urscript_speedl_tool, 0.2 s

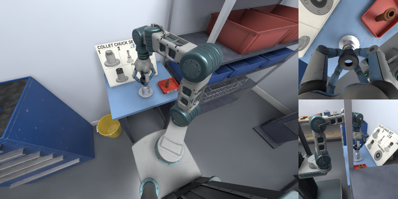R -33 460 492, -1 100 0, 33 0 -94, 50, tips 0 -34 156, 35 0 157, 0 35 157, -34 0 157. Camera 602, 0 81 58, 100 0 0

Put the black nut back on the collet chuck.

speedl(in_tool([0.024, -0.001, 0.023, -0.01, 0.02, -0.10]), a=5)
rq_move(199)
set_thumb([0.000, 0.000, 0.000])
set_index([0.000, 0.000, 0.000])
set_middle([0.000, 0.000, 0.000])
set_ring([0.000, 0.000, 0.000])
